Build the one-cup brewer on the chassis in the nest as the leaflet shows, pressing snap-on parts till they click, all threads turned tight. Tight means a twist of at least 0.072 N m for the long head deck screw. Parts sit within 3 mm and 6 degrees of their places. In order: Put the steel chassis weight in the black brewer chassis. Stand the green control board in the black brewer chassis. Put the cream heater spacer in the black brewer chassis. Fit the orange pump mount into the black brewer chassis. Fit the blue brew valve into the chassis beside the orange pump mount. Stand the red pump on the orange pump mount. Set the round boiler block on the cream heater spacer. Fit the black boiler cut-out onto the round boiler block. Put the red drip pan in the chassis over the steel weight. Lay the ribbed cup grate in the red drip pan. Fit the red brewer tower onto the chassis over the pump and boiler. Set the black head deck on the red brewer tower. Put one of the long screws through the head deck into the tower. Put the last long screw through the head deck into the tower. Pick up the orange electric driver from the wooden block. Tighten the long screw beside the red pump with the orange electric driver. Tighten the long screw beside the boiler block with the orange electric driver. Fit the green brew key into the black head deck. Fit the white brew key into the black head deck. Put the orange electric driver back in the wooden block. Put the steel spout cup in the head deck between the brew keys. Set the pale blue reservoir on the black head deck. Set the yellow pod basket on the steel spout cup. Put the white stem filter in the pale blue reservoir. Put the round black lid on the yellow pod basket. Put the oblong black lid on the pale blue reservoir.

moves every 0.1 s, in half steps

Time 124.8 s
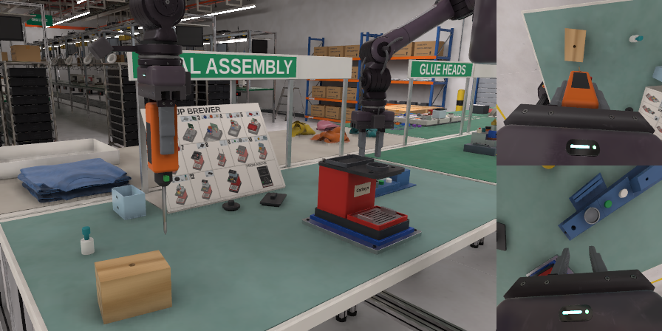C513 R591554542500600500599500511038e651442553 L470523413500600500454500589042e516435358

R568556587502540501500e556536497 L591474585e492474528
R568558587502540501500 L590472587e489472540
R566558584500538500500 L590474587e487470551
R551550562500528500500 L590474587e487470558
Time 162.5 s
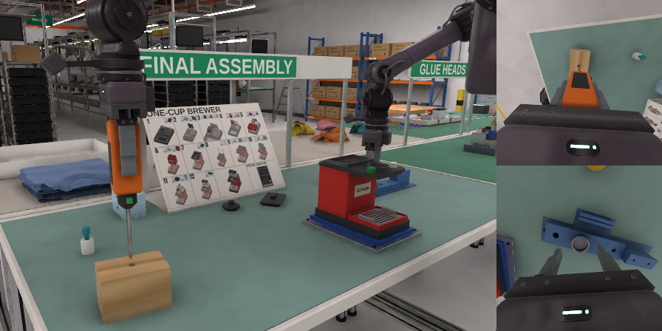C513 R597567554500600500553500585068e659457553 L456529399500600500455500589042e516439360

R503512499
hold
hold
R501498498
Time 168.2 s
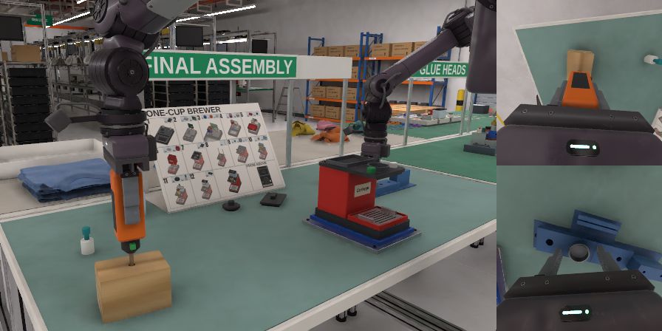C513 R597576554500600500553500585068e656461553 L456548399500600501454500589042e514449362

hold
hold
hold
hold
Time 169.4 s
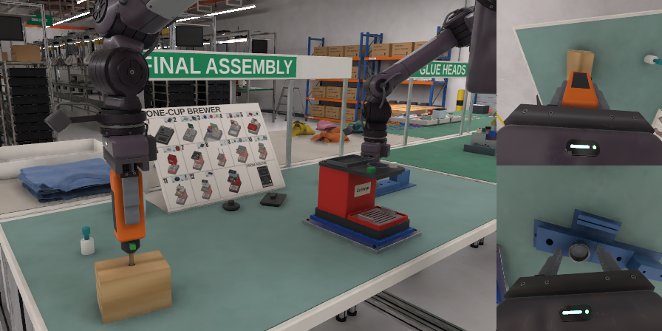C513 R597576554500600499553500585068e656460553 L456548399501600501454500589042e514449362

L503498499
hold
hold
hold
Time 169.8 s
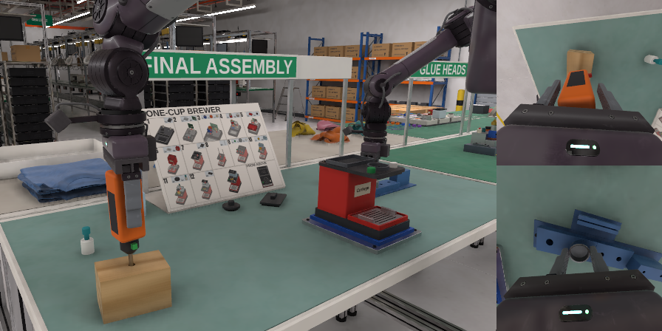C513 R597576554500600499553500585041e656460553 L456548399501600501454500589072e514449362

R503494499 L503494499
R503464499 L503478499
R500434496 L503456499
R494436472502490501500 L504434498
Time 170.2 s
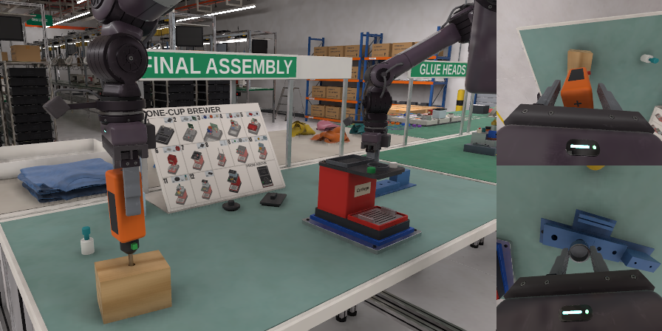C513 R596567553500600500552500585041e659458553 L456541399501600501454500589072e515448361

R489448446500480500500 L504420498
R479446421500470500500 L503416499
R472436405500464500500 L501424498500502500497
R472432398500460500500e457472501 L494450494500516500500
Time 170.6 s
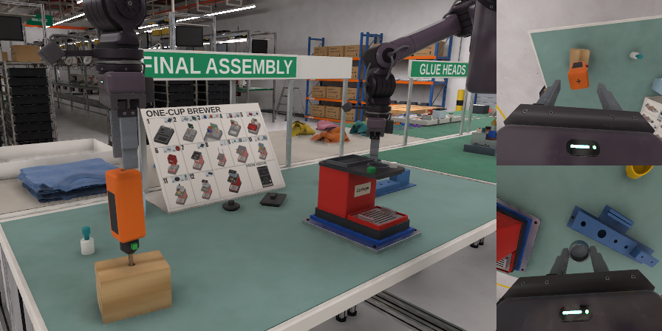C513 R592556538500600500534500594041e657454553 L456526399500600501455499589072e516443358

R471430395498460499500e443466500 L486474489500534500500
R473432396498462499500 L477484483500548500500
R473432396498462499500 L472484480499558502500e493480531
R473432396500460500500e417442481 L472484480499562502500e491482532
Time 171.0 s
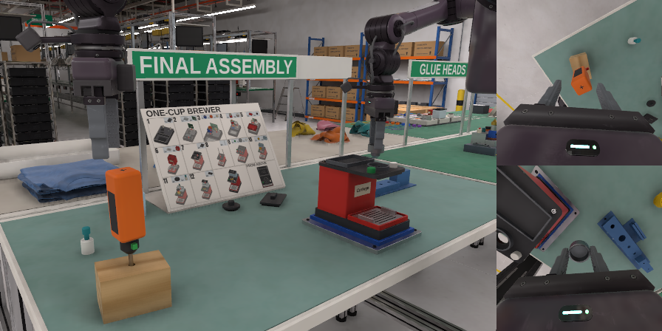C513 R585539512500600500500500600041e644447552 L450521395500600501493499600069e516439362

R473434396500460500500e407420468 L477486481499558502500
R472448390498458499500e402432457 L489500488499536502500
R471468385498456499500e398462452 L498510496
R471494385499456502500e393488445 L503510499
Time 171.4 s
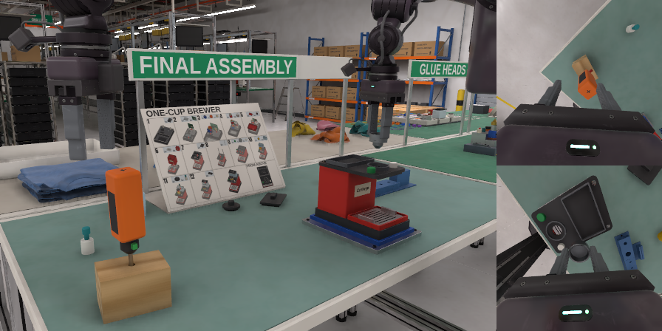C513 R578530487500600500468500595041e622433543 L447522393500600500515500599069e515438365

R473514393499460502500
R483522433497476501500
R496520476
R503512502499498502500
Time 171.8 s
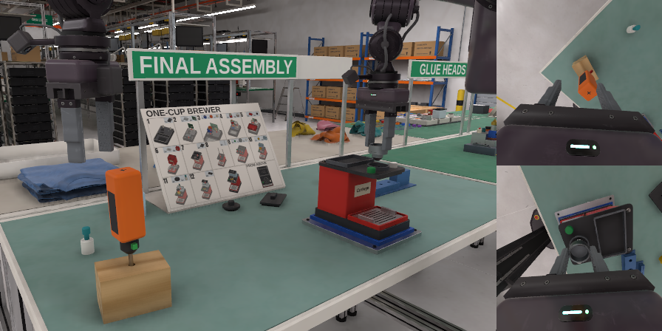C513 R574534475500600500454500589041e607435534 L446522393500600500515500599069e515439365

hold
hold
hold
hold
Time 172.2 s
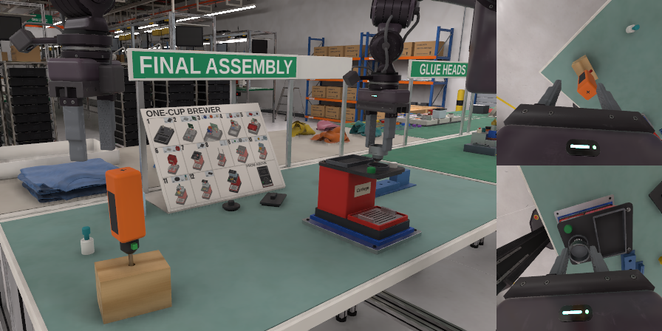C513 R574534475500600500453500588041e607435535 L447522393500600500515500599069e515439365

hold
L504498500
R504498500
hold
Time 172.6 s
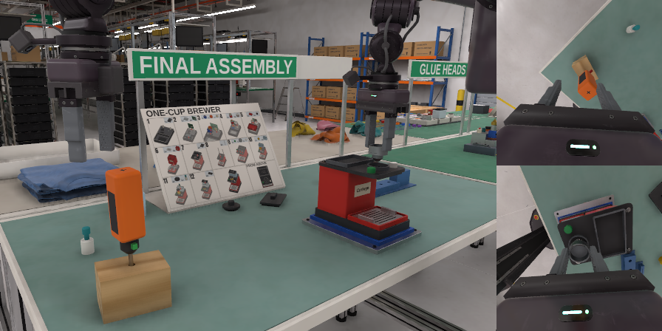C513 R574534475500600500453500588041e607435535 L447522393500600500515500599069e515439365

hold
L504498498
hold
R504506500505500503500
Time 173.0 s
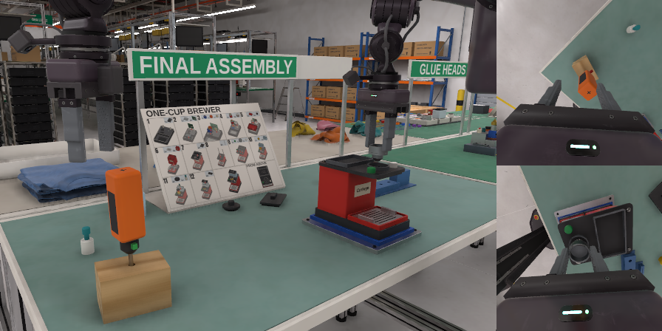C513 R574534475499600500453500588041e607435534 L446522393500600500515500599069e515439365

R506520499512500507500
R507524497512500510500
R506516499
R506508499502500501500
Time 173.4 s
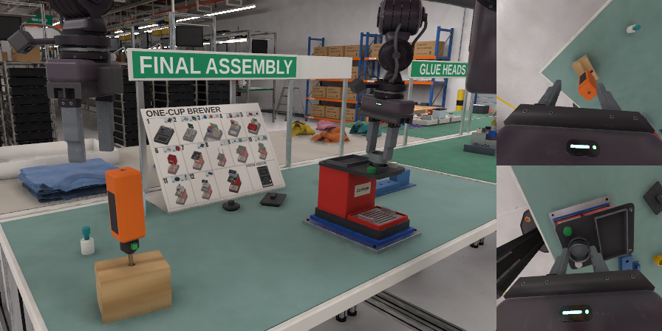C513 R575538475495600507453491588041e603436531 L446522393500600500515500599069e515439365

R508504495
R508502495497500498500
R504504500488500493500
R501504503488500490500
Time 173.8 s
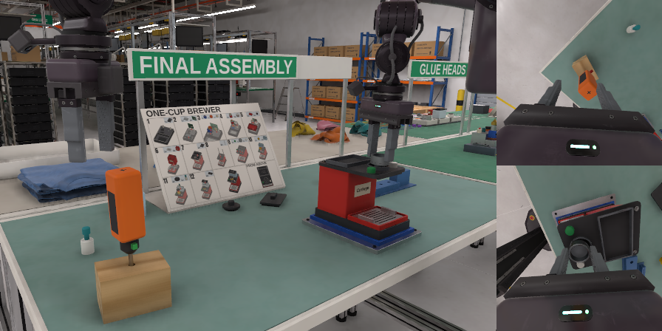C513 R575540474499600502453498588041e604438533 L447522393500600500515500599069e515439365

hold
R502498501498500499500
hold
hold
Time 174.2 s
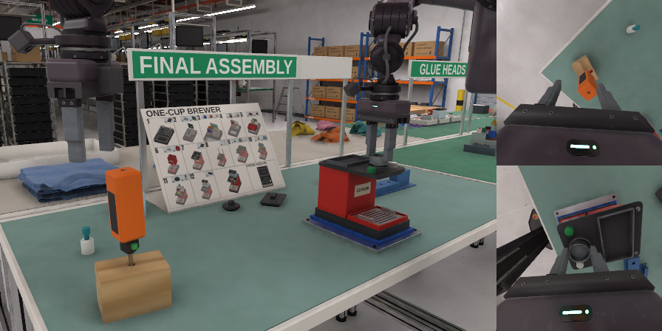C513 R575540474500600500453500588041e605438534 L446522393500600500515500599069e515439365

hold
R504500500
R506500501
R506500501
hold
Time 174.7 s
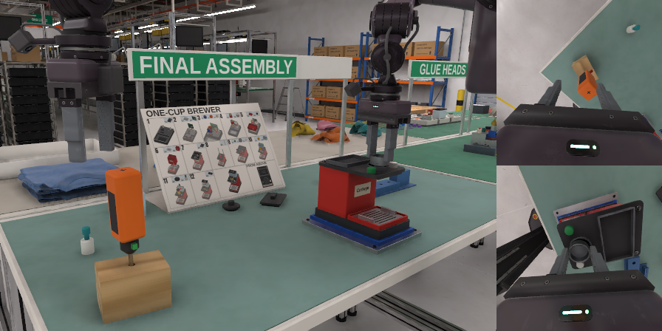C513 R576540475500600500453500588041e605438534 L447522393500600500515500599069e515439365

hold
R501504503503500502500
R499508506505500503500
R502506501
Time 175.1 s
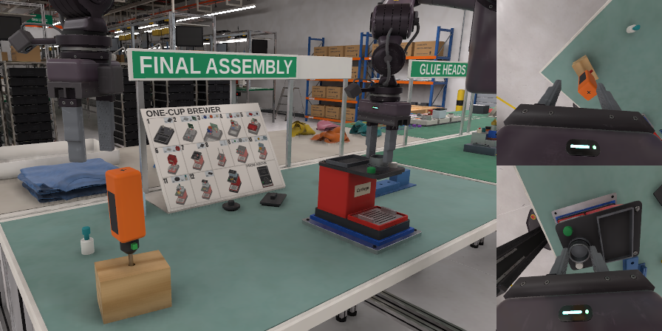C513 R575540475499600502453498588041e604438533 L447522393500600500515500599069e515439365

R507506497
R507510497497500501500
R507512497495500497500
hold
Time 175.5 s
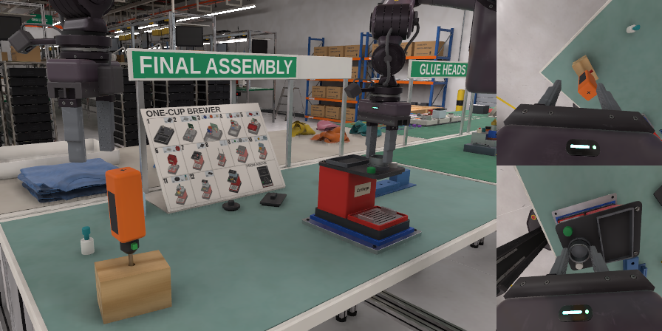C513 R575541475500600501453499588041e605439534 L446522393500600500515500599069e515439365

hold
hold
hold
R506504499
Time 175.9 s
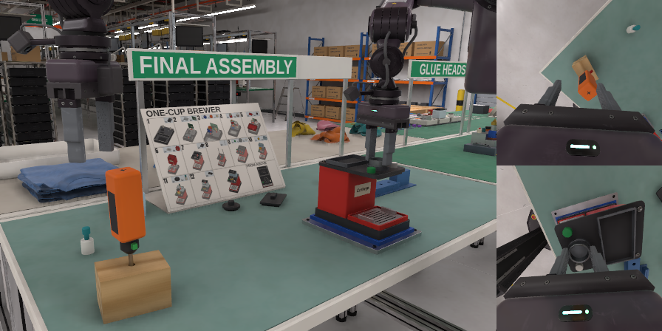C513 R575542475500600501453499588041e604440533 L446522393500600500515500599069e515439365

R503508502
R503506502
hold
hold
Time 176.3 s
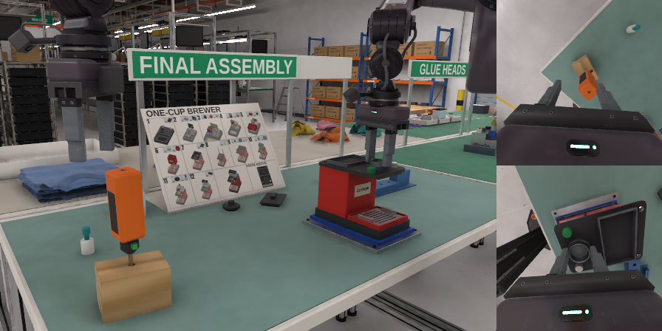C513 R575543475500600501453499588041e604440534 L447522393500600500515500599069e515439365

R503502502
R503502502500500500511
hold
hold
hold
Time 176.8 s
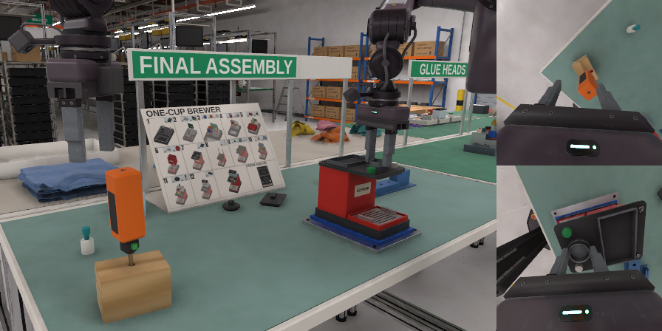C513 R575543475500600501453500588041e604440534 L447522393500600500515500599069e515439365

hold
hold
R503494499
R503472499
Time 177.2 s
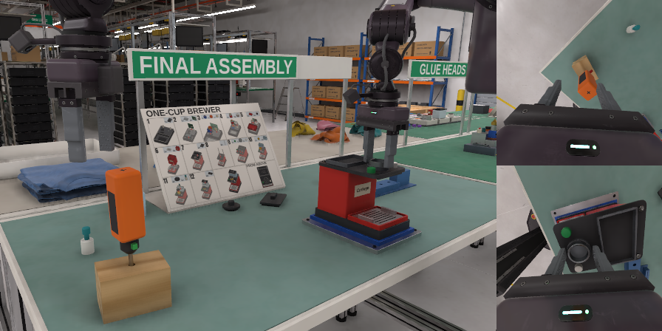C513 R575543475500600501453500588052e604440534 L446522393500600500515500599069e515439365

R504452505500502500522
R501458532500510500500
R498476563500520500500
R498488593499530502500e569490541
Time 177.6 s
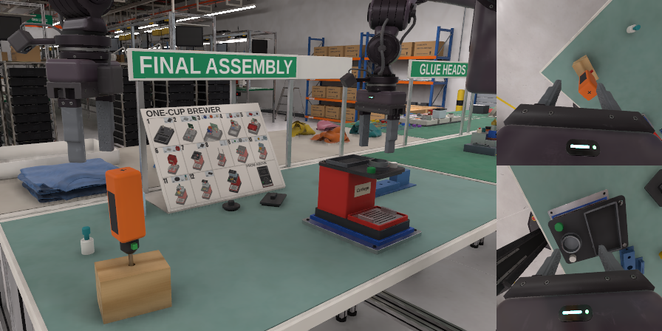C513 R575535482500600501460500592074e612436538 L447522393500600500515500599069e515439365

R497494614499536502500
R497502621500540500500
R497510621500540500500
R496516620500538500500
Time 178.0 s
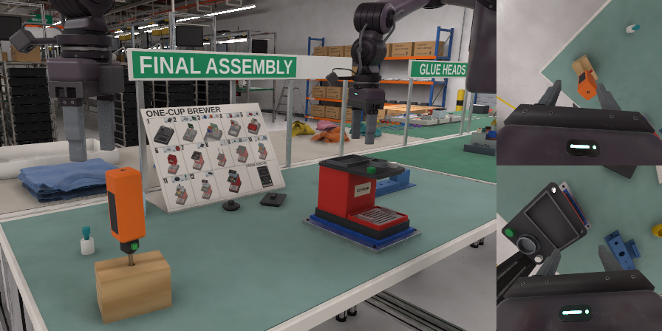C513 R573535508500600500489500599074e629437547 L447522393500600500515500599069e515439365

R495522617501538498500
R496534616503538499500
R498546612502536501500e512524507
R497550611502534501500e506524506
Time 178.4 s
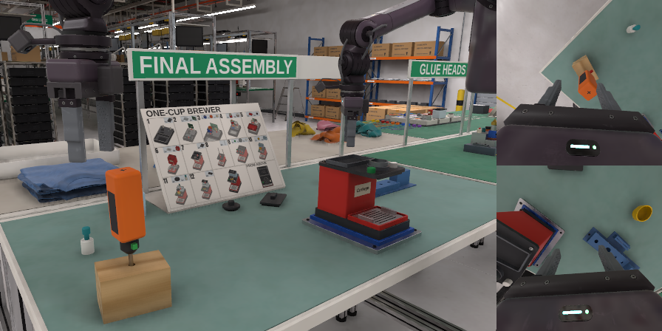C513 R572541531501600500514500599074e637441550 L447522393500600500515500599069e515439365

R498552609502534501500e493528503
R496552608500536500500
R496550608500536500500
R496552608502534501500
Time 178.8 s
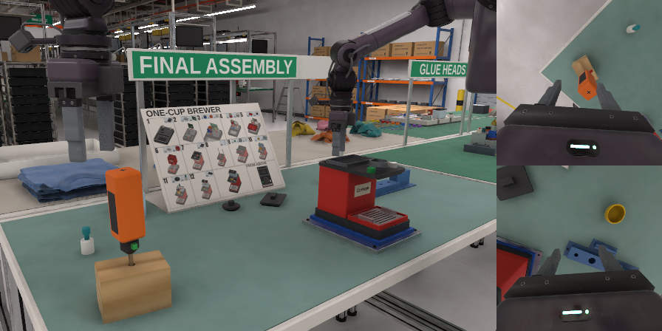C513 R570555558501600499543500590074e635448551 L447522393500600500515500599069e515439365

R495552610503534502500
R495552606502534501500e450564485
R497550595501532503500e443568481
R499540554501520503500
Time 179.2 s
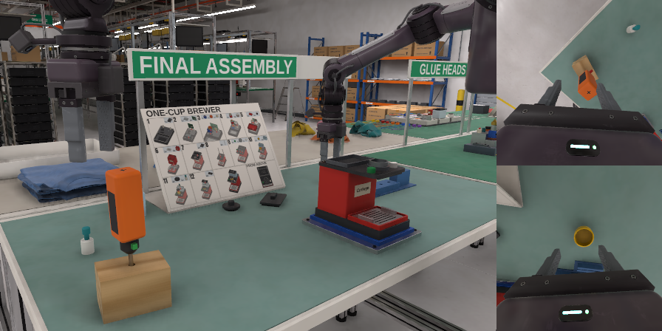C513 R569567582500600499565500576074e626460548 L447522393500600500515500599069e515439365

R499524516502506501500
R501510498
hold
R504500498
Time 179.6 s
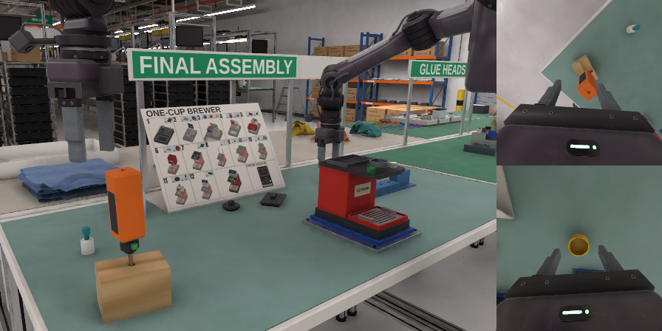C513 R569570584500600500567500574074e623463547 L447522393500600500515500599069e515438364

R503500499
R503504499
R501526498
R502546497
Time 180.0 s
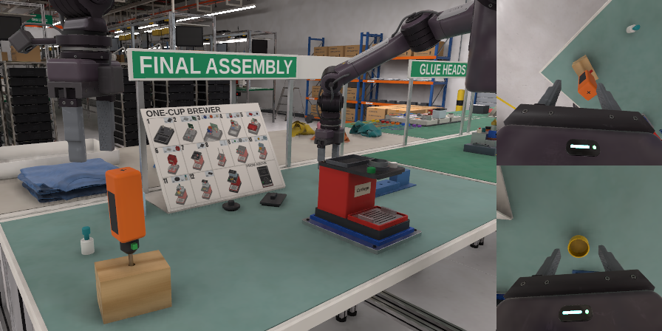C513 R569573584500600500567500574074e622465546 L447522393500600500515500599069e515438365

R502540497
R504524498500500500469
R504510498
hold
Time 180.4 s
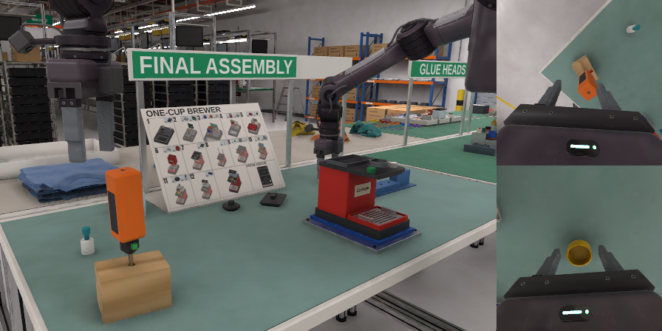C513 R568579584500600500567500574071e619470544 L446522393500600500515500599069e515438365

R504498498
hold
hold
R504494498
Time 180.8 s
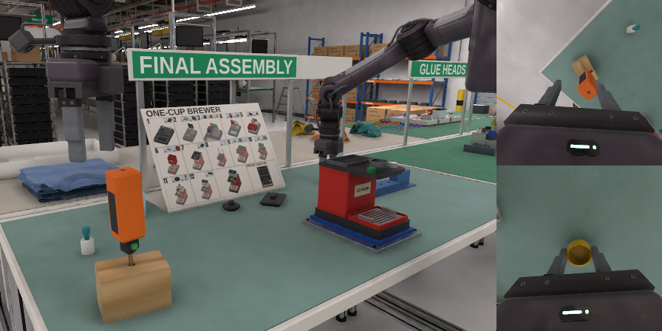C513 R568579584500600500567500574047e619470544 L447522393500600500515500599069e515438365

R504476493500496500495
R502456485500490500500
R499436460499472502500
R499422431500454500500
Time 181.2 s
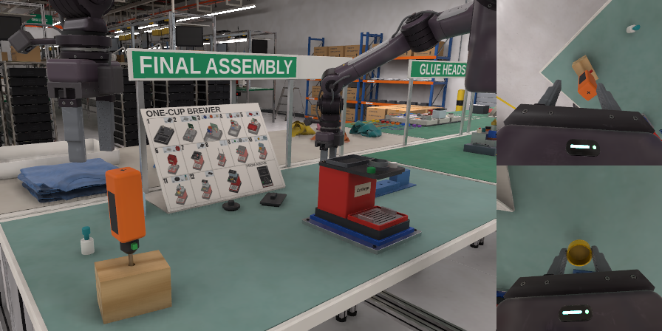C513 R568571580500600500559500581047e625462547 L446522393500600500515500599069e515438364

R495418417500444500500
R495418414498442499500
R494420416498442499500
R493420418498442499500e505444496
